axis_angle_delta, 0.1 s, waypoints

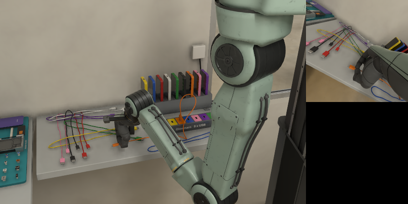R 378 -379 880, 9 3 -100, 25 -97 0, 0, tips 22 49 129, 25 63 131, 8 54 75, -14 52 67. Camera 285 672 1612, -2 -88 -47, -100 2 -1

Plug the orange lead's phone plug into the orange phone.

position: -1.5 -4.7 6.9; rotation: -0.39 0.92 0.04 10.3; thumb: 0.3 1.6 -1.0; index: 0.3 -1.5 -1.0; middle: 0.0 0.1 -0.1; ring: 0.0 0.0 -0.1
